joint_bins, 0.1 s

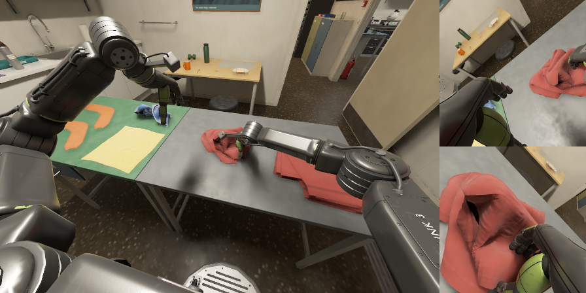R joints 84 5 -99 68 -125 55 -119, 606 61 829, 1 1 -100, 96 26 2, 55, tips 15 12 124, 21 82 125, 4 82 126, -12 83 122, -28 84 109. L joints 88 61 -54 112 73 -97 45, 474 282 1084, 0 0 -100, -100 0 0, 96, tips 15 12 123, 21 -106 124, 4 -106 125, -13 -107 122, -28 -104 102. Torso joints 360. Base. Head 15 44. Camera 102 23 1333, 70 19 -69, 26 -97 0

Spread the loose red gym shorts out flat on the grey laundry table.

128 128 128 127 129 128 127 147 128 128 128 128 128 128 128 128 128 128 128 128 128 128 128 128 128 128 128 128 128 128 255 128 128 128 128 128 128 128 128 128 128 128 128 128 128 128 128 128 128 128 128 128
